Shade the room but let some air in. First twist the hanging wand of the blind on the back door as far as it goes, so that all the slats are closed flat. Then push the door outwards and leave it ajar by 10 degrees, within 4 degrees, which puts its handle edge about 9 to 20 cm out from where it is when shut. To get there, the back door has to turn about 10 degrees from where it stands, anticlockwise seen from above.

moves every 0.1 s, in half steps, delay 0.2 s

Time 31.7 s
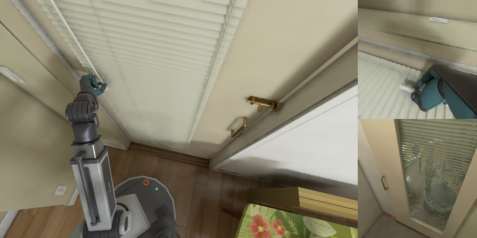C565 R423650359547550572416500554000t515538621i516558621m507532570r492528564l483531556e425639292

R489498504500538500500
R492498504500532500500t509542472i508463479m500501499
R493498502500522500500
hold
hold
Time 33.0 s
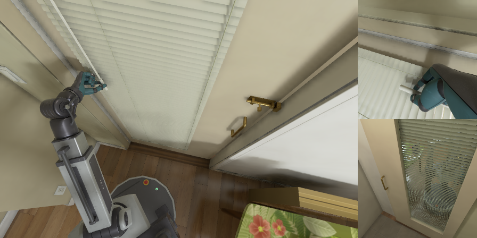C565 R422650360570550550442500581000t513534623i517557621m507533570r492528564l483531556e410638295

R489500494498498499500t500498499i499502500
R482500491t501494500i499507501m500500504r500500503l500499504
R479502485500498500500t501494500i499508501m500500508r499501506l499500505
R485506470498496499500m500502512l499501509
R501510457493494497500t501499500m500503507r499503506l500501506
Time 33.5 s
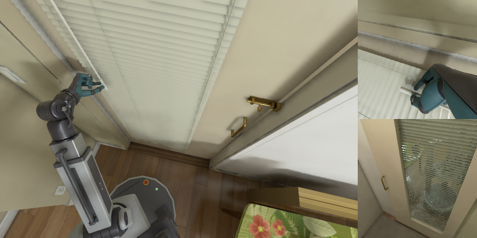C565 R420649357570550551441500581000t514532622i516561622m507533571r493528566l483531557e408638293

R535518451487490494500t501501500m500501504r500502505
R569524453482488493500m499502506r500501503l500501502
R592522466482486493500r500501503l500501502
R600518481485486493500r500500503l500501505
R606510490489488494500
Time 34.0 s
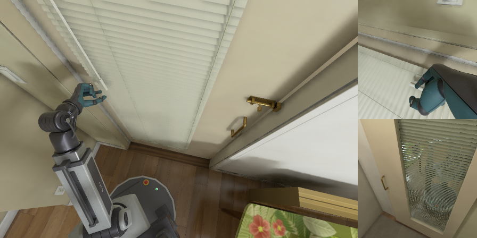C565 R425653346568552552435509575007t515529622i515566623m506535583r492531575l482532566e415640284

R605506495493490497500
R605502495497492497500
R605502495501494498500
R606500490504496498500
R603500488505496497500
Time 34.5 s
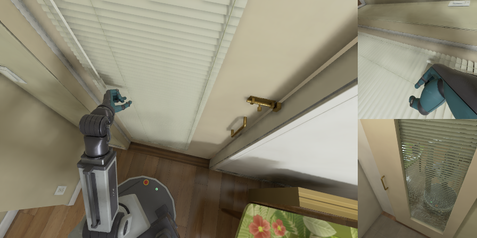C565 R453656342563553556427518566007t515529622i515566623m506536586r492531578l482532570e440640281

R602498482508498496500
R600498478511498496500
R601498474512498494500
R599498472512500494500
R599498470515500494500
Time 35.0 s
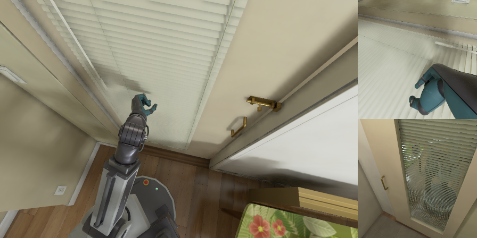C565 R481655338562548563424515564007t515529622i515566623m506536586r492531578l482532570e463642276

R599500467516500493500
R599500467516498493500
R598498468518498491500
R599498472519496489500
R600498478520496491500
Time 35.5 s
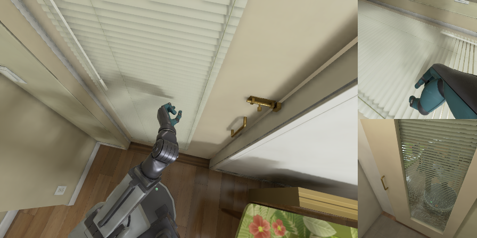C565 R508655329562535570423509563007t515529622i515566623m506536586r492531578l482532570e485648266

R602496485520494491500
R602496492520492491500
R602498500520492491500
R601498509520494491500
R587500519516494493500
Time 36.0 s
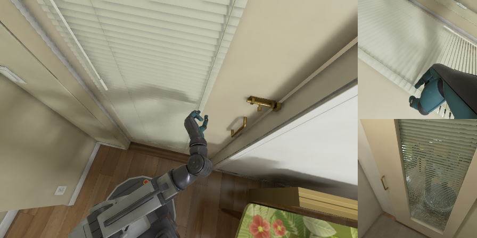C565 R536653324559516579420504559007t515529622i515566623m506536586r492531578l482532570e510654259

R571502524512494494500
R549502529508496496500
R531500528506498499500
R512498517
R501500506
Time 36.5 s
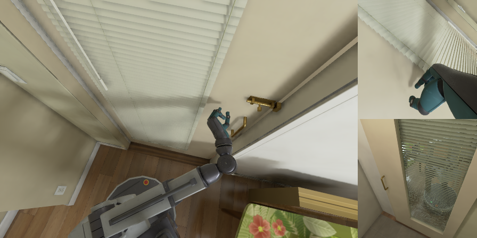C565 R558652329554501584416500554007t515529622i515566623m506536586r492531578l482532570e533659263

R496500502
hold
hold
hold
R497498500
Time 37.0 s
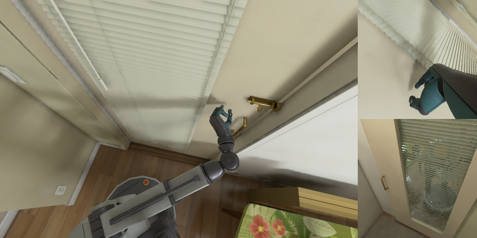C565 R560652331554500584416500554007t515529622i515566623m506536586r492531578l482532570e535659265

hold
R497498500
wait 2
R500498510
R501498518
R501498521
R502498517
R501500514
R500500516
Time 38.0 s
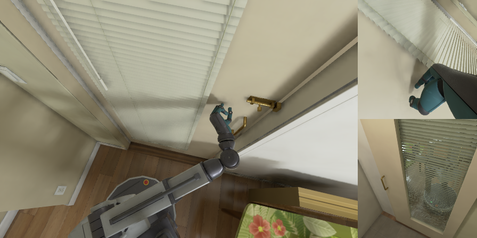C565 R560652334554500584416500554007t515529622i515566623m506536586r492531578l482532570e536659267

R500498516
R502498517
R503500518
R505500522
R507500523i499504500
